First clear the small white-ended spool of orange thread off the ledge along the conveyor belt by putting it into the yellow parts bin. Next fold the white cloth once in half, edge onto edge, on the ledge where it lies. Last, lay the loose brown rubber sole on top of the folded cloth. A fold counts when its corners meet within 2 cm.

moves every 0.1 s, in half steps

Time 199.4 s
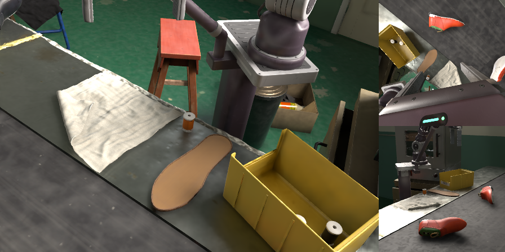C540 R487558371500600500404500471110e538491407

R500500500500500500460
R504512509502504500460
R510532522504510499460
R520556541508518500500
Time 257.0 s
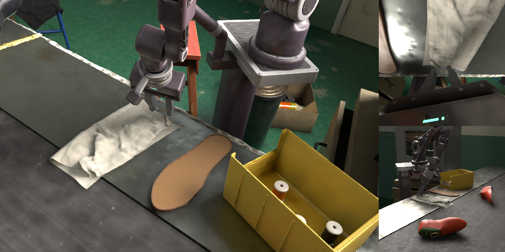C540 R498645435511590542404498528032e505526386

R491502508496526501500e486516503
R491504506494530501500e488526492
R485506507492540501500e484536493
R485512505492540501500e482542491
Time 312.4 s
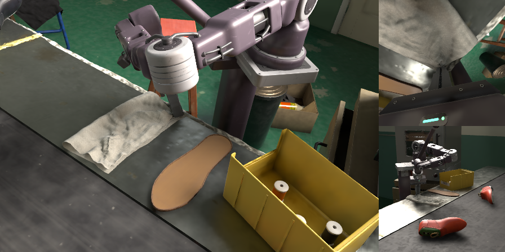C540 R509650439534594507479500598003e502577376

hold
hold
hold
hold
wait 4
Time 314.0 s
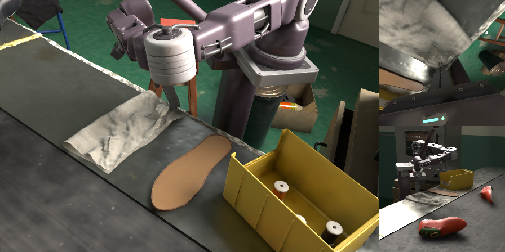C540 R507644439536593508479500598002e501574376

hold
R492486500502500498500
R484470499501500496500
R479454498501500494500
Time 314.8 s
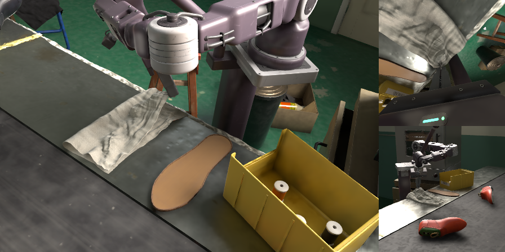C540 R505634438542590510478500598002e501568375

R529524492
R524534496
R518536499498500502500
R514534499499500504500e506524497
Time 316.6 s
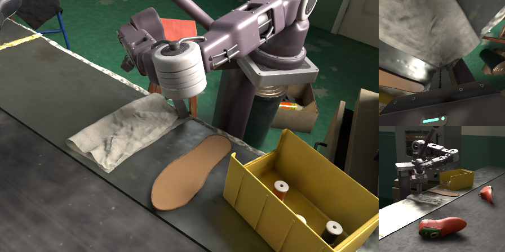C540 R513649437537592508479500598002e505578373

hold
hold
hold
hold
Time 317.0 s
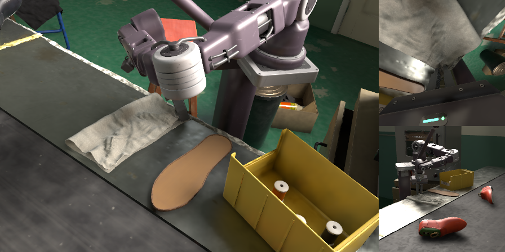C540 R513650437537593508478500598013e505578374

R500500500500500500513
hold
R500500500500500500514
hold
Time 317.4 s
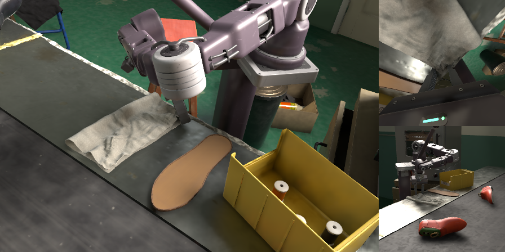C540 R513650437537593508478500598040e505578374

R500500500500500500506
hold
R500498500
R498490500
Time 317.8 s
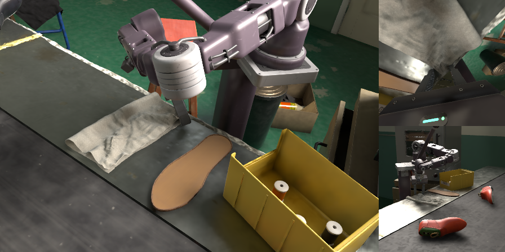C540 R513650437537593508478500598046e505578374

R496480499e500492498
R493476497502500498500
R494478499
R496486499
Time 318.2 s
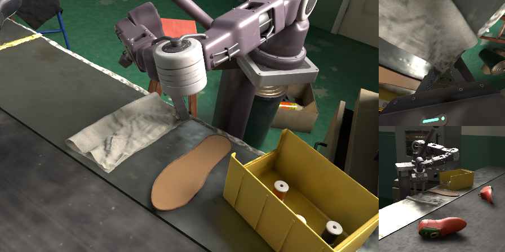C540 R512646437538592509478500598046e505576373

hold
hold
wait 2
R497500494500510502536
R493502485499522504500
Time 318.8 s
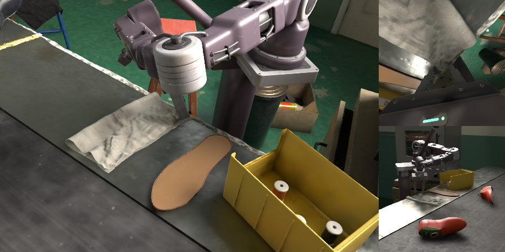C540 R512645437538592509479500598046e505575373

R487502476500536508500
R484502468500546512500e496488503
R482502467503552514500e500488500
R480504467503552514500e502488498
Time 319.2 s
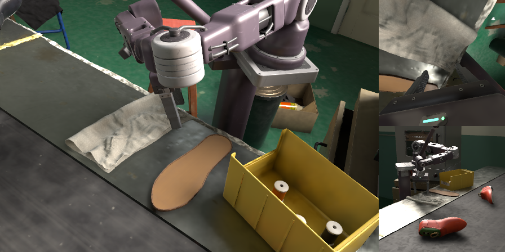C540 R509646431532595499510498600082e504572374

R480504467500550512500e502484498
R482502469500546512500e503484495
R485500476500536510500e503488495
R491500485499524506500
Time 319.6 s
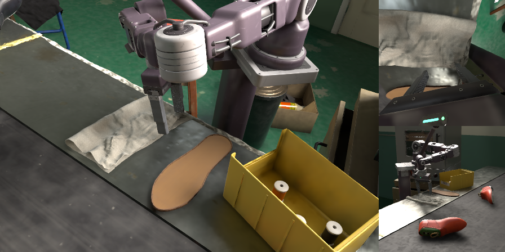C540 R505646425522597491540499592082e505570373

R495500493501512504500
hold
hold
hold
hold
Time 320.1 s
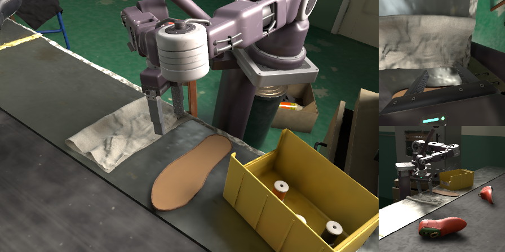C540 R504646424520598490545500589082e505569372

R505500507500490498464
R509500515499478494500
R515500524499464492500
R520500531498456490500
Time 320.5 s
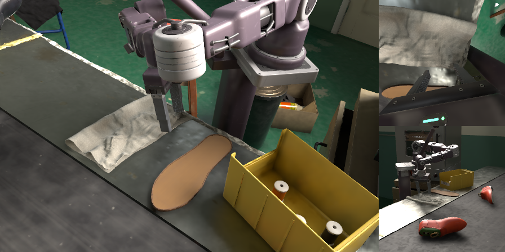C540 R506646427524597492532499595073e504570373

R523500534500450488500e497522505
R521500535499448486500e500526502
R521500535500450488500e504524499
R520502533500454490500e504520499
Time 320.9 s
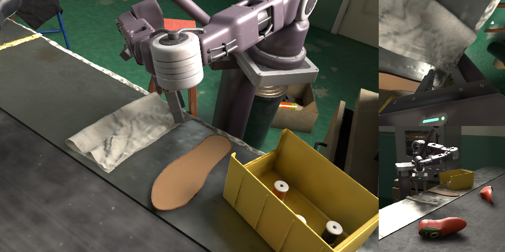C540 R511646434534594503494499600046e503574374

R515506526500464492500e506518497
R509514517499476494500e504520499
R506520509499488496500
R503520504500496498486
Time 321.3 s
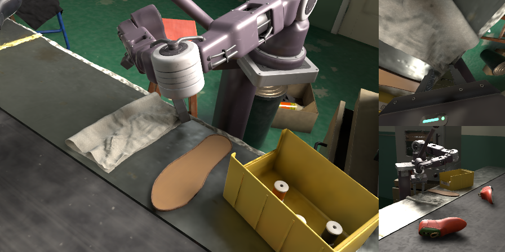C540 R512649437536593507479501598046e504578374

R500514500
hold
hold
hold
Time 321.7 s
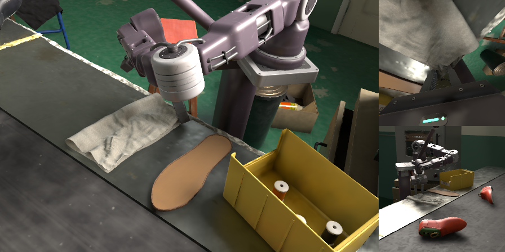C540 R512650437537593507479500598032e504579374

hold
R500500500500500500490
R500500500500500500490
R500500500500500500496
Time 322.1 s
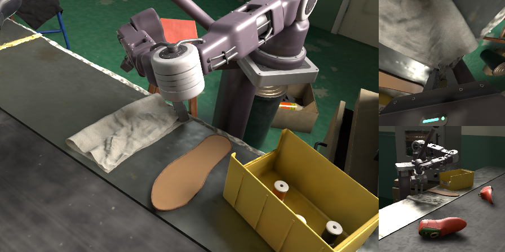C540 R512650437537593507479500598018e504579374

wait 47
R500500500500500500491
hold
hold
R500500500500500500497
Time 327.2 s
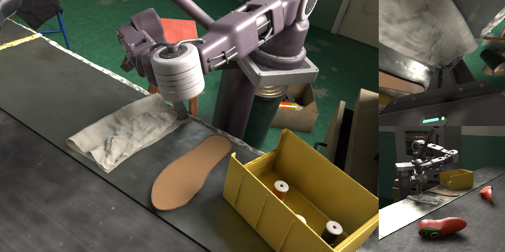C540 R512650437537593507479500598008e504579374

hold
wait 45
R500500500500500500495
hold
hold
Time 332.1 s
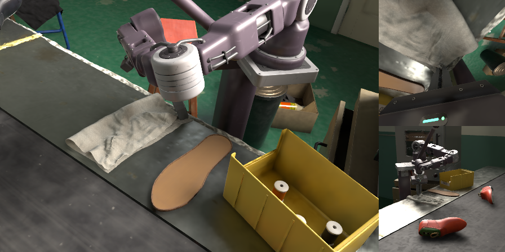C540 R512650437537593507479500598002e504579374

hold
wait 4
R492486501
R482472503502500498500
R474460505
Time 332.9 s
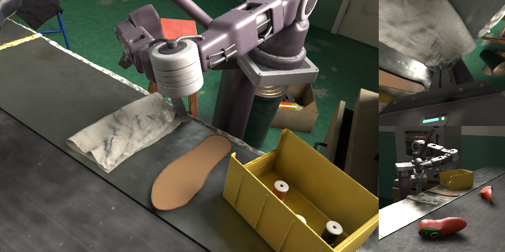C540 R511648438537593508479500598002e503577374

R471456506501500496500
R465452507501500496500e484472511
R457448508501500496500e481474516
R457450508501500496500
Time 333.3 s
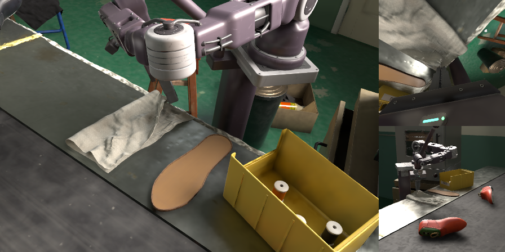C540 R504638439540591509479500598002e500571377

R459452508501500496500
R465454507
R471458508500500498500
R478464504500500498500
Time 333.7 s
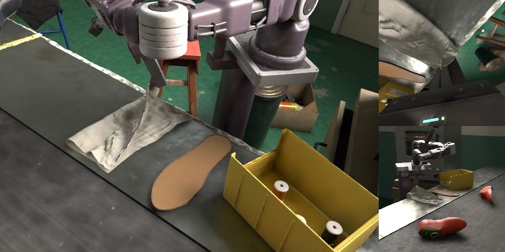C540 R497629440542590509479500598002e497564380

R482472503
R490482502502500498500e497498505
hold
R500500500
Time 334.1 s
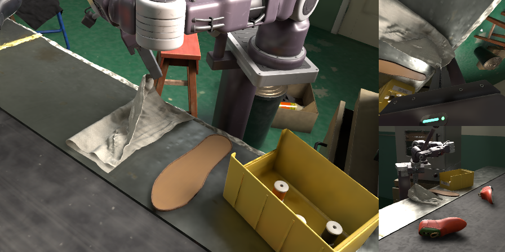C540 R494624441543590509479500598002e496563381

hold
hold
hold
R517508495499500496500
R536516487501500494500
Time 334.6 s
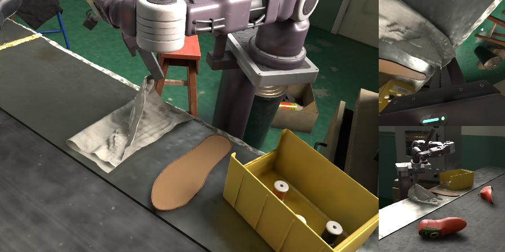C540 R495625440544589509479500598002e496563381

R550526484502500491500
R554530484502500491500
R552538484501500494500e524538477
R546542487
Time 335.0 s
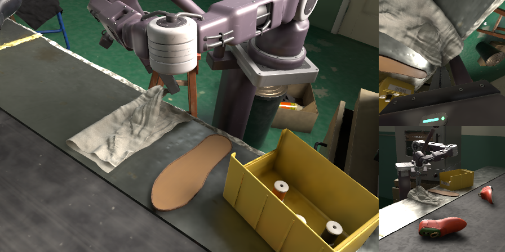C540 R505631437548587510479500598002e501569376

R539542491
R533540492498500502500
R527540493499500506500
R522538496500500508500
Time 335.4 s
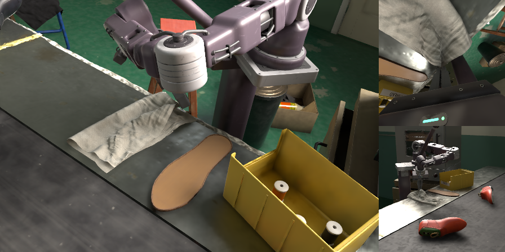C540 R513641435546588510479500598002e505574373

R518534497498500509500e513524493
R516530497
R510518498499500504500
hold
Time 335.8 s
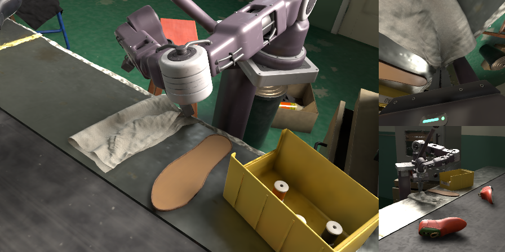C540 R516646435543590509479500598002e507578371

hold
hold
hold
R502506502
R504514501
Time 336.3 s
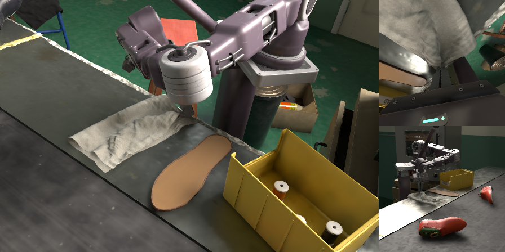C540 R516646435543590509479500598002e507578371

R506518499
R506518499498500502500
R504516499
R504512499500500502511
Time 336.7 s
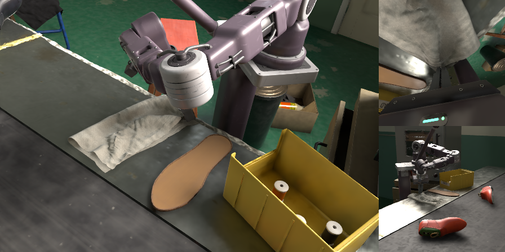C540 R517650435542590509479500598002e508580371

hold
hold
hold
R500500500498500500513
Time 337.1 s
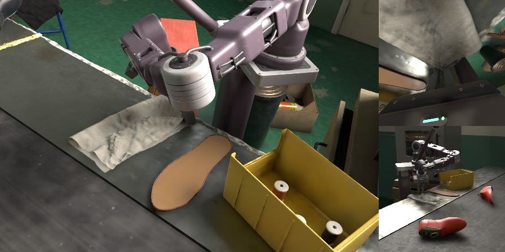C540 R517650435541591509479500598022e508581371

hold
R500500500500500500514
hold
R500500500500500500506
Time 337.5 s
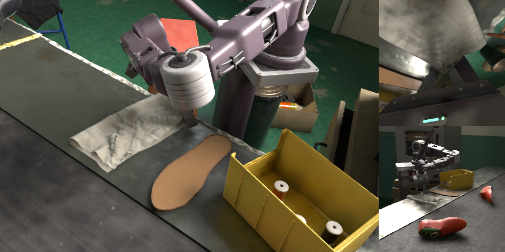C540 R517650435541591509479500598040e508581371

hold
R498498500
R496488501
R494476499502500498500
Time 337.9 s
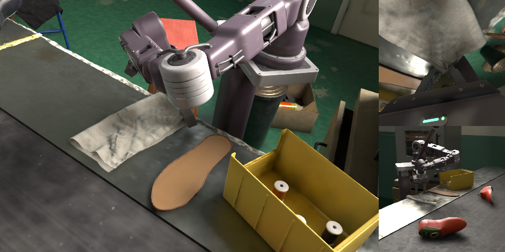C540 R517649435541591509479500598046e508580371

R494470499
R494472499
R496484499500500498500
R500494498
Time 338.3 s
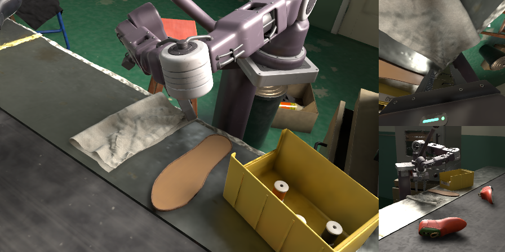C540 R516644435543590509479500598046e507576371

R500500500e502508500
hold
hold
hold
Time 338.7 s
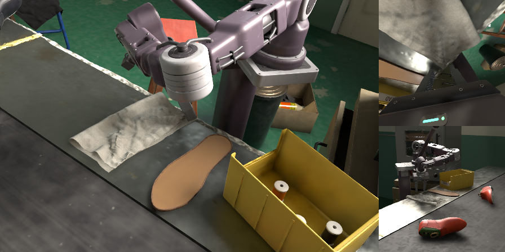C540 R516644435543590509478500598046e507577371

R494500503500492502540
R487502507499480504540
R478502510498466509540
R472504511498456511540e523500483
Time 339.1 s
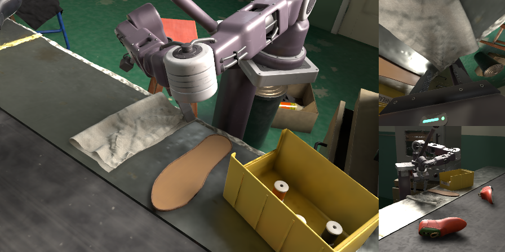C540 R513644436537592515463500593075e509576370

R470504514498450513540e527504483
R468504514498448513521e525504483
R468504514498452511500e520500486
R470504512498456511500e516500489
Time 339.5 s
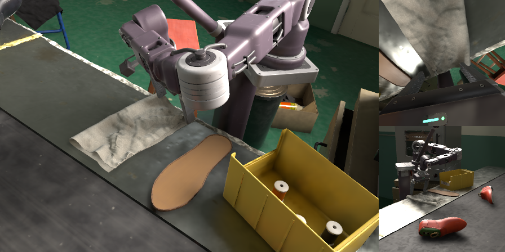C540 R506645439524594524434497575107e514577367

R477502508500466508500
R487500505499478506500
R492500501500488502500
R498500500500496500500
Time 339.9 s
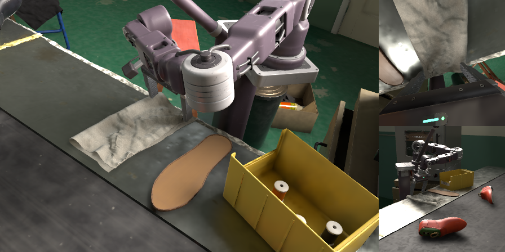C540 R504646440517595527424495565107e515576366

hold
hold
R500500500
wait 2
R500510502
R503520506
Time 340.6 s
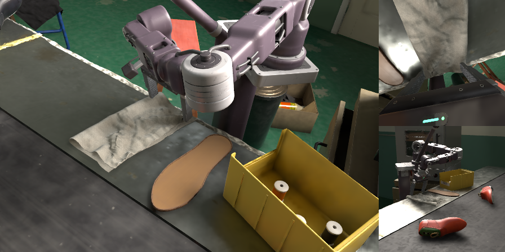C540 R504646440517595526424495565107e515577366

R505526507
R505524507
R503514504
hold
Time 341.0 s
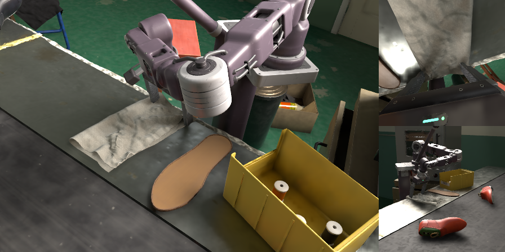C540 R505650441517595526424496565107e514579367

R500504500500500502496
hold
hold
hold
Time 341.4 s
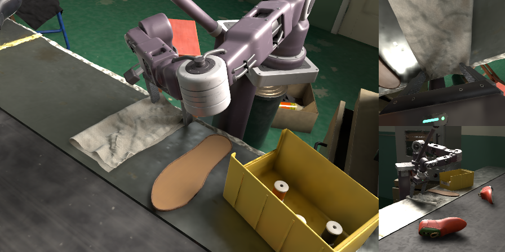C540 R505650441517595526424496565103e514579367

R498504500500500502496
R500504500
R502502498502500502495
hold
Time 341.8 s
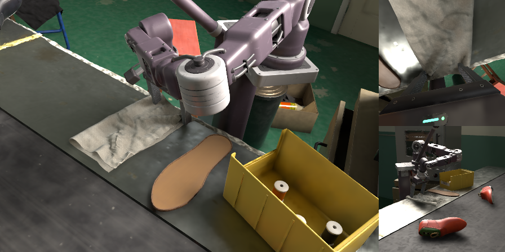C540 R505650441517595525424497565094e514579367

R504504497
R504504497
R503504495
hold
